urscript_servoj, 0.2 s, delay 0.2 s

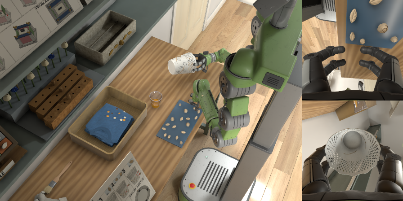R joints 50 -2 22 41 141 -136 -139, 437 -246 162, 57 81 14, -80 51 32, 112, tips 19 -65 147, 18 64 147, -18 64 147, -18 -62 147. L joints -46 -19 12 103 43 -98 -97, 269 -79 55, 1 -33 -94, 99 11 -2, 32, tips 18 24 130, 18 -24 130, -18 -24 131, -18 24 130. Torso joints 839. Base. Camera -22 1138 1606, 28 -55 -78, -87 -49 3
servoj([0.8667, -0.0375, 0.3758, 0.7118, 2.4562, -2.3724, -2.4296]) # right
rq_move(28) # right
set_thumb([0.019, -0.065, 0.147]) # right
set_index([0.018, 0.064, 0.147]) # right
set_middle([-0.018, 0.064, 0.147]) # right
set_ring([-0.018, -0.062, 0.147]) # right
servoj([-0.8086, -0.3321, 0.2063, 1.8052, 0.7433, -1.7133, -1.6998]) # left
rq_move(190) # left
set_thumb([0.018, 0.024, 0.130]) # left
set_index([0.018, -0.024, 0.130]) # left
set_middle([-0.018, -0.024, 0.131]) # left
set_ring([-0.018, 0.024, 0.130]) # left
set_torso([0.839])
set_base([0.000, 0.000, 0.0000])

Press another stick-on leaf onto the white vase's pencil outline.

servoj([0.8662, -0.0378, 0.3753, 0.7113, 2.4596, -2.3740, -2.4295]) # right
rq_move(59) # right
set_thumb([0.018, -0.040, 0.150]) # right
set_index([0.018, 0.019, 0.148]) # right
set_middle([-0.017, 0.021, 0.148]) # right
set_ring([-0.018, -0.025, 0.148]) # right
servoj([-0.8168, -0.3414, 0.1709, 1.7885, 0.7046, -1.6092, -1.7952]) # left
set_index([0.018, -0.025, 0.131]) # left
set_middle([-0.018, -0.023, 0.131]) # left
set_base([0.000, 0.000, 0.0001])
